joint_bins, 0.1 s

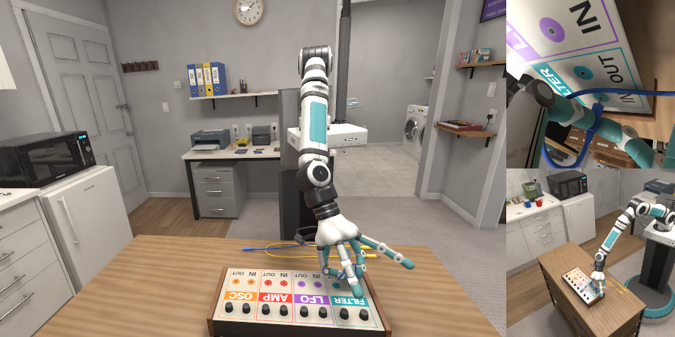R joints 20 56 84 62 25 -164, 767 -152 73, 54 21 -82, -6 98 21, 77, tips 0 -8 130, 112 -36 129, 7 13 134, -69 95 129, -112 -36 129. Torso joints 788. Base. Camera 1172 -397 505, -94 7 -33, 10 99 -7

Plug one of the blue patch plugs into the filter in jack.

128 129 128 129 128 127 100 128 128 128 128 128 128 128 128 128 128 128 128 128 128 128 128 128 128 128
